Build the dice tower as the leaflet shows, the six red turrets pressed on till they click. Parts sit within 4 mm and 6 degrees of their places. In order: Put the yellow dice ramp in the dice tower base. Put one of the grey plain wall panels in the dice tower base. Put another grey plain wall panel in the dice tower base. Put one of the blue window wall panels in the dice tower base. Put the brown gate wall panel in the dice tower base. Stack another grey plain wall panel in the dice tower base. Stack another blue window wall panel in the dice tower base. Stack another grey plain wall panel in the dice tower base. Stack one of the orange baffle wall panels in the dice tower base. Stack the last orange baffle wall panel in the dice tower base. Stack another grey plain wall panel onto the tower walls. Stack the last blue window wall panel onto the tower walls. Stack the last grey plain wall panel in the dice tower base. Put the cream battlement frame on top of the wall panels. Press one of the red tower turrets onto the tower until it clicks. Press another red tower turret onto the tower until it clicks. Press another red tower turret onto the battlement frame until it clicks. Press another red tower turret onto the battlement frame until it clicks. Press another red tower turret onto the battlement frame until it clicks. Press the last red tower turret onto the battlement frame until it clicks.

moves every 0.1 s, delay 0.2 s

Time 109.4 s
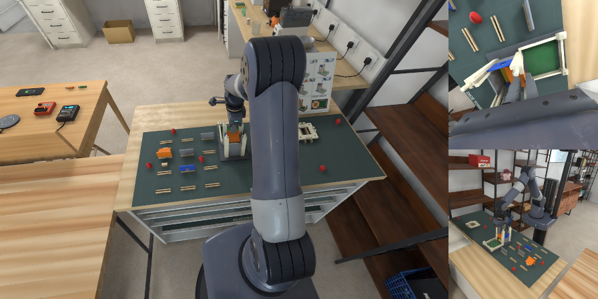C553 R509653392499600503489497599013e521543326

R480473495
R465483491
R452491488
R447499487499499500500
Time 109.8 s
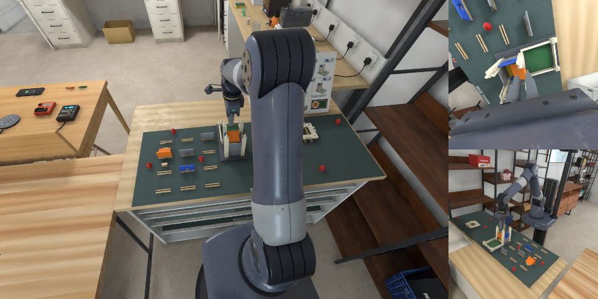C553 R504639391499600503489497599013e520538319

R446505486
R447509486
R446511486499500500500
R447513487
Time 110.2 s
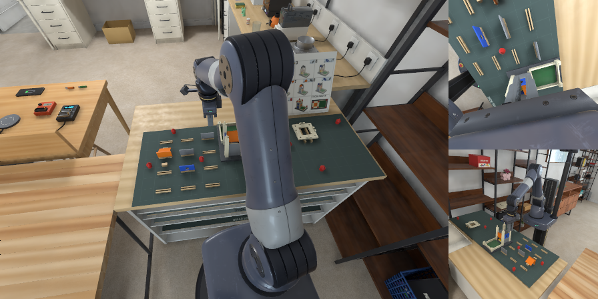C553 R483638386500600502488498599013e510538317

R448516487
R449518487500499501500
R450520487
R453523488499499500500
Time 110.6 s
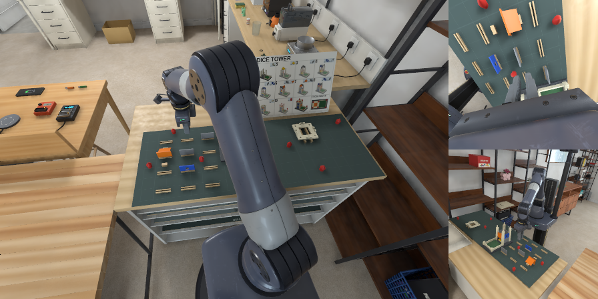C553 R459644380500600501488499599013e498543318

R459525489
R469525491
R480522494
R491515497
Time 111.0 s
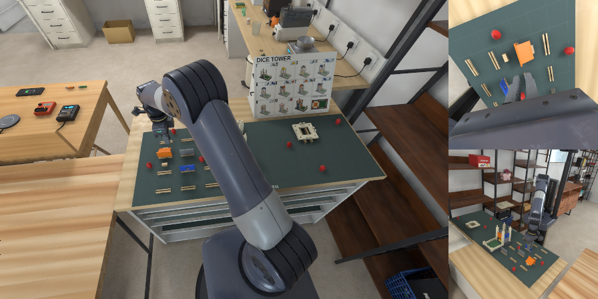C553 R439654375501600500487500599013e486553320

R497509498
hold
hold
R501499500
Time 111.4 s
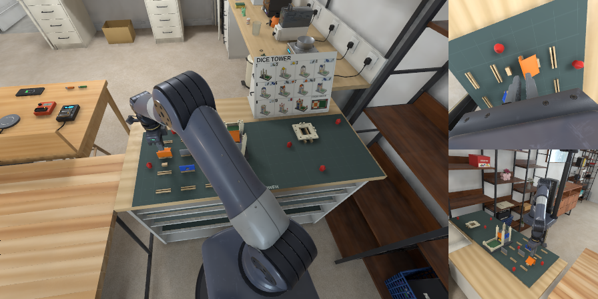C553 R433661374500600500487500599013e481558321

hold
hold
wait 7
R500505499
R500512499501500500500
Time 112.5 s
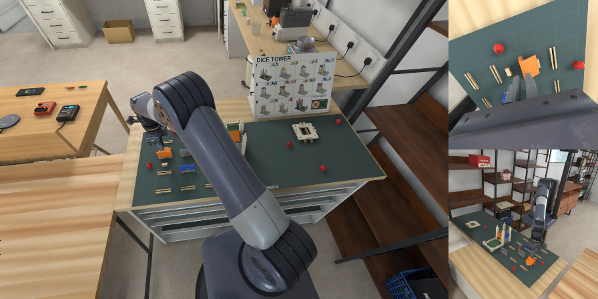C553 R433662374500600500486500599013e481558322

R500517499
R500517500
R501513500
R501507500
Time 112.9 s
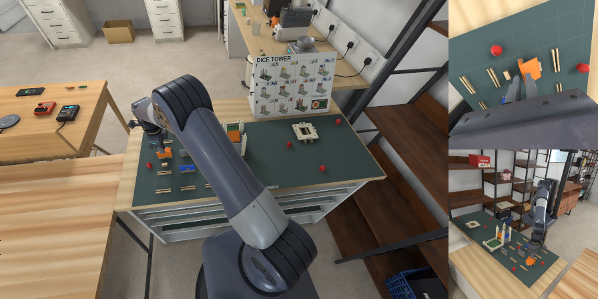C553 R432667374500600500486500599013e479560323

R502503499
hold
hold
R501498499
R501496499
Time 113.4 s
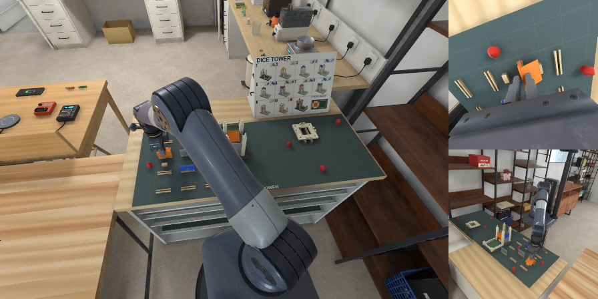C553 R432670374500600501486499599013e479563324

hold
hold
R502499499500500500487
hold
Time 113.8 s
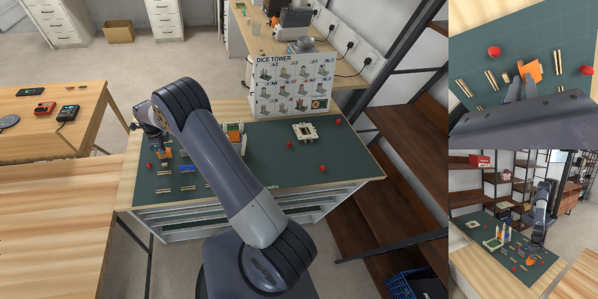C553 R432669374500600501486499599013e479562323

hold
hold
R501499499
hold
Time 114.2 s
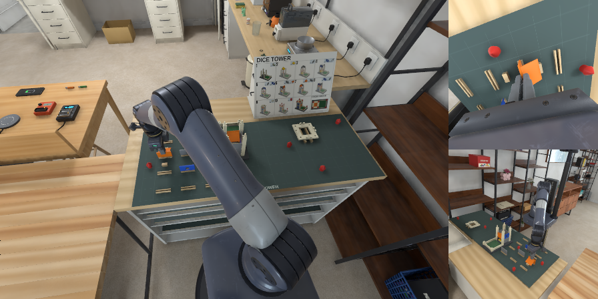C553 R432669374500600501486499599004e479562323

hold
R501493500
R502485500
R510474500
R520465499
R530462499
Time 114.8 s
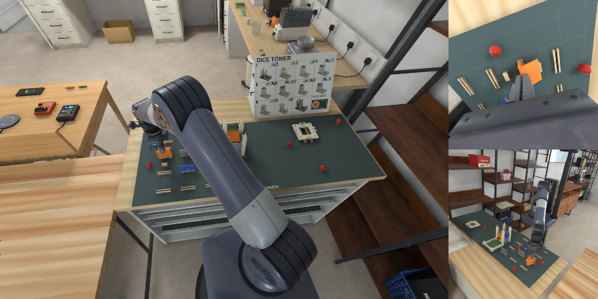C553 R432667374500600500486500599003e479561323

R537465500500501500500
R542467500
R543470499
R545472499
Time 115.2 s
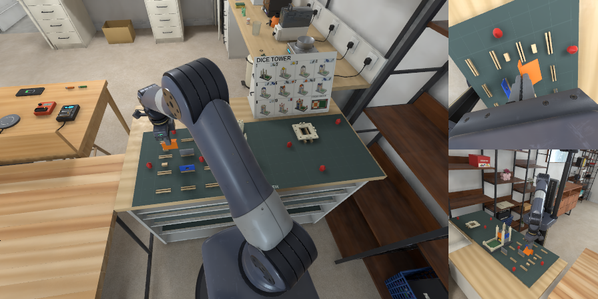C553 R444652374500600501487499599003e489549318

R547473500
R547474500
R548475500500501500500
R549477499
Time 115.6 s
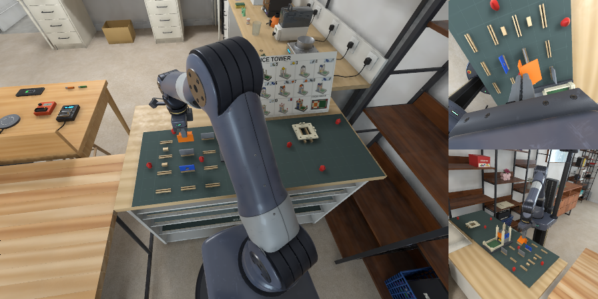C553 R463640374500600501487499599003e502538313

R549479499
R549482500
R550484500
R549488500
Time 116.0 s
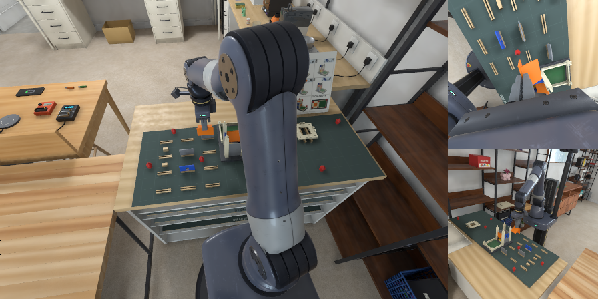C553 R483630374500600501488499599003e513531306

R545493499
R536500500
R525506499
R513508500
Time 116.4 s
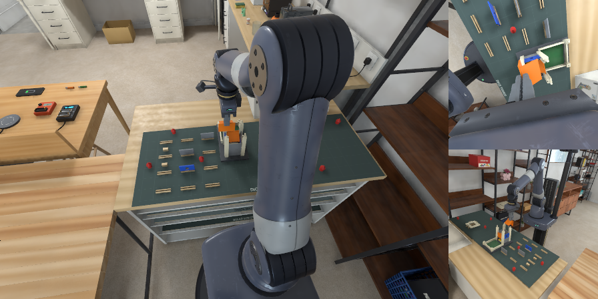C553 R504625374500600501488499599003e522528302

R505506500
R501503500
R500501499
hold
